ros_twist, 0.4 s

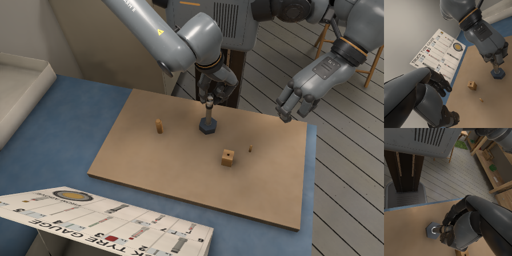R 356 59 155, 22 -25 -94, -64 69 -33, 14, tips 16 32 124, 25 62 124, 6 64 124, -14 42 56. L 406 266 235, 3 -3 -100, -74 68 -5, 44, tips 17 -16 124, 26 -77 125, 6 -77 125, -13 -40 67. Camera 851 171 726, -55 -18 -81, -28 96 -3

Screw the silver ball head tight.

right_twist: {linear: {x: 0.001, y: 0.006, z: 0.000}, angular: {x: 0.00, y: 0.00, z: -1.95}}
right_gripper: {position: 0.000}
right_thumb: {thumb_x: 0.000, thumb_y: 0.000, thumb_z: 0.000}
right_index: {index_x: 0.000, index_y: 0.000, index_z: 0.000}
right_middle: {middle_x: 0.000, middle_y: 0.000, middle_z: 0.000}
right_ring: {ring_x: 0.000, ring_y: 0.000, ring_z: 0.000}
left_twist: {linear: {x: 0.000, y: 0.000, z: 0.000}, angular: {x: 0.00, y: 0.00, z: 0.00}}
left_gripper: {position: 0.045}
left_thumb: {thumb_x: 0.000, thumb_y: 0.000, thumb_z: 0.000}
left_index: {index_x: 0.000, index_y: 0.000, index_z: 0.000}
left_middle: {middle_x: 0.000, middle_y: 0.000, middle_z: 0.000}
left_ring: {ring_x: 0.000, ring_y: 0.000, ring_z: 0.000}
